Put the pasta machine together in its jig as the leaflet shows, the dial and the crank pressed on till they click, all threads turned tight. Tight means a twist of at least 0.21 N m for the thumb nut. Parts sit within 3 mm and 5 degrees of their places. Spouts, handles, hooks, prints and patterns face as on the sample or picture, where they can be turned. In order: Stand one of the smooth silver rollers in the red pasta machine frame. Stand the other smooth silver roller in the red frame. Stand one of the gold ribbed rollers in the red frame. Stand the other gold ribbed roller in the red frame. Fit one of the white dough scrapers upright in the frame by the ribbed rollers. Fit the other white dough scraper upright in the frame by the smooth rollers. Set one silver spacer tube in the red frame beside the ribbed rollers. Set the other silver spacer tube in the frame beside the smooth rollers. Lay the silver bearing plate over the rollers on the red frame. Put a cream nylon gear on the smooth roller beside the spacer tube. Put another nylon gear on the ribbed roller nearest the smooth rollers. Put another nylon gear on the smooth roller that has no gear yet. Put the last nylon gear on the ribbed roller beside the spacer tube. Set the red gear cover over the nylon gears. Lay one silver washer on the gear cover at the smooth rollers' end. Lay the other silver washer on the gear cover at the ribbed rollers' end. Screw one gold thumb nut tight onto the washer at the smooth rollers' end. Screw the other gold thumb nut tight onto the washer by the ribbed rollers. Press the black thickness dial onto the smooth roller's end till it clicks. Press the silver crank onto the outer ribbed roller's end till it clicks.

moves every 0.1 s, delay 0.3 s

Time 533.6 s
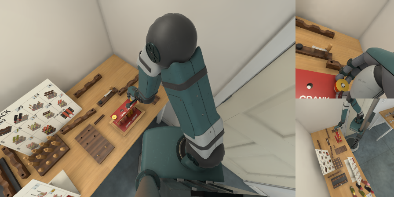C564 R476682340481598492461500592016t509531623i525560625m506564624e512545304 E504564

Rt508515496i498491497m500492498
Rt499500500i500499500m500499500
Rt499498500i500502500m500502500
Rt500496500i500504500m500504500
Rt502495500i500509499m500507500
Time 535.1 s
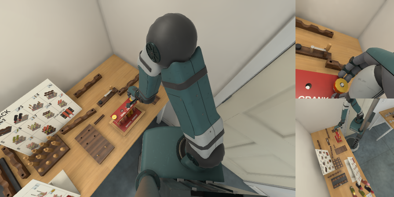C564 R476682340481598492462500592032t514523624i524571625m507570625e512546304 E504564

R500490499503492495500
R499492500503490493500m500501500
R498492500504489493500
R499492500504490494500
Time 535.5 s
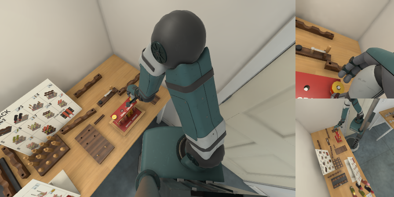C564 R476678340485599493456500590032t515523624i524571625m507570625e515542300 E504564

R500494500503492495500
hold
R499499500
hold
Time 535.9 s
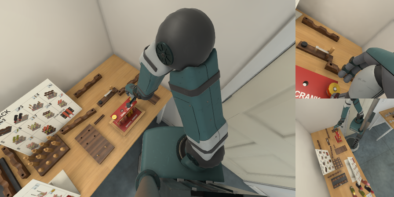C564 R476675340495600497444500583032t515523624i524571625m507571625e517539297 E504564

hold
R496497501500499500500t500496500i500504500m500504500
R490495502500498500500
R481499504500496499500
R472507505500494499500
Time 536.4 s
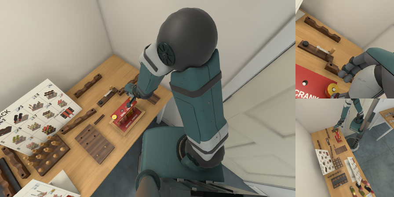C564 R476674340496600497443500582033t515523624i524571625m507571626e517539297 E504564

R461513508501493499500
R453516510501492500500
R449518510501492500500
R448518510501492499500
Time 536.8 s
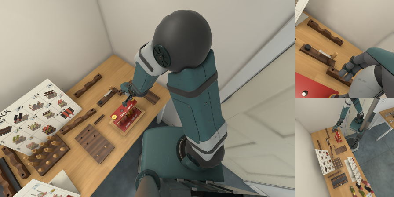C564 R467675342497600497438501578040t515519624i524574625m507575626e511543299 E504564

R448518510501492500500
R448518509501493500500
R449518509501493500500
R449518509501493500500
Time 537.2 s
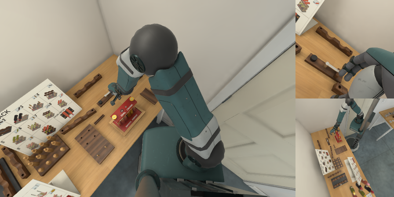C564 R447682347499600498429501571040t515519624i524574625m507575626e499553303 E504564

R450521509501494500500
R454526509501495500500
R465534506501496500500
R476540504
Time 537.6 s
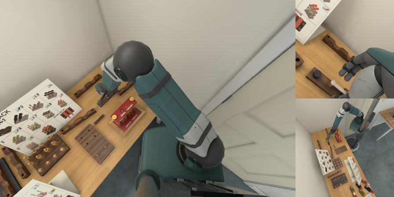C564 R426690351500600499423501563040t515519624i524574625m507575626e488567306 E504564

R487536502501499501500
R495527501
R500515500
hold
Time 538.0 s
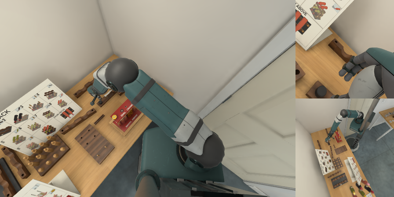C564 R413705354501600499420501559040t515519624i524574625m507575626e481583309 E504564

hold
hold
hold
hold
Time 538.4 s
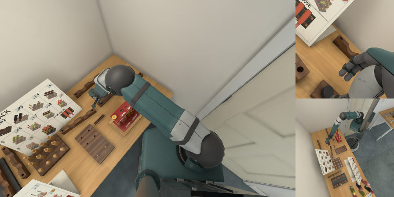C564 R412710354500600500419500559040t515519624i524574625m507575626e480586309 E504564

R500499501
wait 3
R500509501
R500518502
R500526502
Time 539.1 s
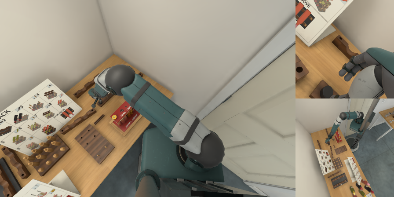C564 R412710354500600500419500559040t515519624i524574625m507575626e480586309 E504564

R500527501
R500523500
R500516500
R500508500
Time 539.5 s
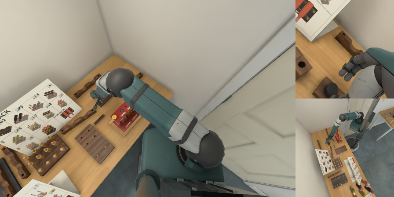C564 R412719355500600500420501559040t515519624i524574625m507575626e478594311 E504564

R500503500
hold
hold
Rt500506500i500495500m500494500
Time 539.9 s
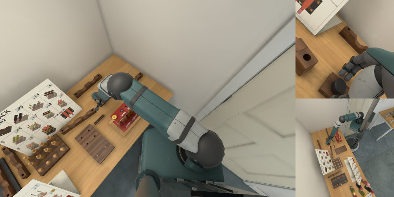C564 R412723355500600500420500559040t515519624i524574625m507575626e478598311 E504564

hold
Rt500505500i500495500m500494500
Rt500504500i500495500m500494500
Rt500504500i500495500m500494500
Rt500504500i500495500m500494500
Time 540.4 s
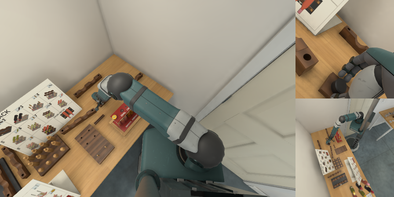C564 R412724355500600500420500559031t515524624i524570625m507569626e478598311 E504564

Rt500499500i500495500m500499500
Rt500504499i500498500m499497499
Rt501513496i499496498m499494497
Rt501517496i499494498m499493497
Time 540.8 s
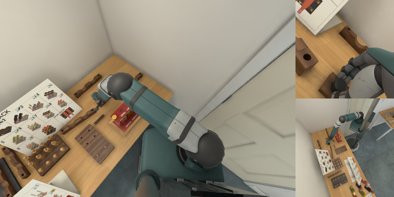C564 R412723355500600500420500559023t515526625i524565626m507564626e478598311 E504564

R501499500t501515496
R501495500i499493498m500493497
R500490500
R500484500
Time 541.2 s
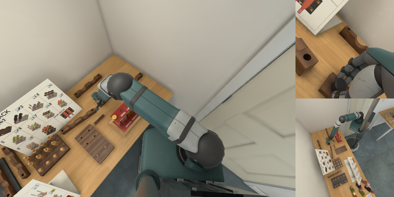C564 R412723355500600500420500559020t515529624i524565625m506563625e478598311 E504564

R500481500
R500486500
hold
hold
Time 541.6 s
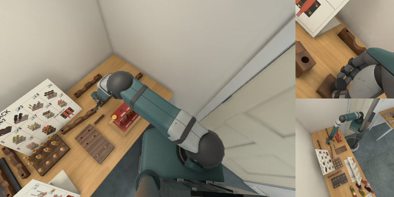C564 R412719355500600500420500559020t515528624i524564625m506563625e478593311 E504564

hold
hold
R501488500
R501475499
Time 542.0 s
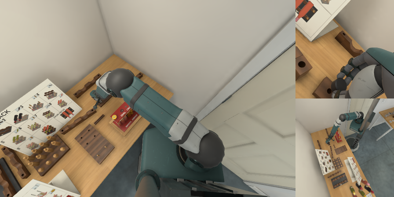C564 R412716355500600500420500559020t515528624i524564625m506563625e479592310 E504564

R503459498
R508452495
R519452489t501515496i498492498
R529458483t501517495i498491497m500492497
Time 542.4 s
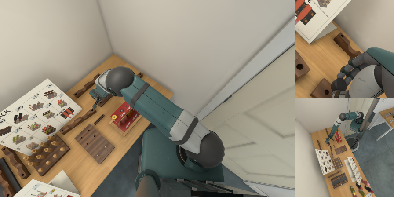C564 R412710355500600500420500559020t515528624i524564625m506563625e480584309 E504564

R538467477500501500500t501519494i498490497m500491496
R543475474t501520494
R547480473499501499500
R547482472499501499500
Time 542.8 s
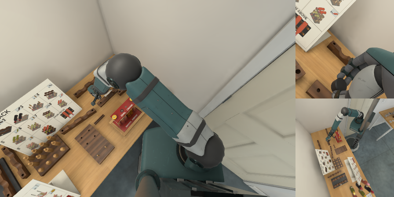C564 R421691350500600501420499560020t515528624i524564625m506563625e488565304 E504564

R547483472499502499500
R547483472
R546483474500502499500
R543484475
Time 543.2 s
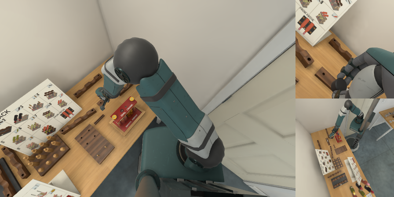C564 R439683338500600500421500561020t515529624i524564625m506563625e498551298 E504564

R534487480
R524491486500501499500
R513495493
hold
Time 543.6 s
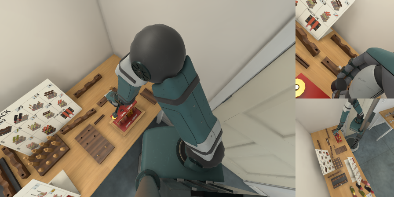C564 R457676327500600500422500563020t515529624i524564625m506563625e508541291 E504564

R501500500
hold
hold
hold
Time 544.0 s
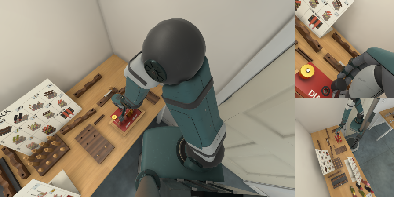C564 R462674324500600500422500563020t515529624i524564625m506563625e511539290 E504564

R499506496500500500500
R499512492500499500500
R499513493500499500500
R500510497
R500508499
R500506500
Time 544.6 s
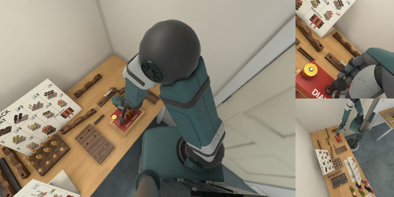C564 R462677323500600500422500562020t515529624i524564625m506563625e508541291 E504564

R500505500
R500504500
hold
hold
